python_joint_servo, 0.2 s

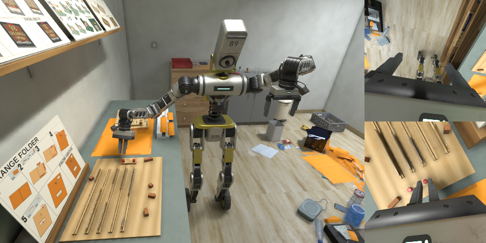R joints -22 40 51 103 -128 86 -11, 306 -592 926, 44 -13 -89, -28 -96 0, 14. L joints 130 30 -110 81 -56 97 -133, 464 155 1226, 0 0 -100, 0 -100 0, 110. Torso joints 466. Base. Camera 1208 -337 1603, -87 7 -48, 8 100 2
right.servo_j([-0.383, 0.702, 0.888, 1.798, -2.238, 1.492, -0.187])
right.gripper.move(0.014)
left.servo_j([2.277, 0.516, -1.928, 1.414, -0.981, 1.693, -2.317])
left.gripper.move(0.110)
torso.move(0.466)
base.move(0.000, 0.000, 0.000)

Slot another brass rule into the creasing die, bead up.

right.servo_j([-0.209, 0.807, 0.676, 1.655, -2.199, 1.427, -0.244])
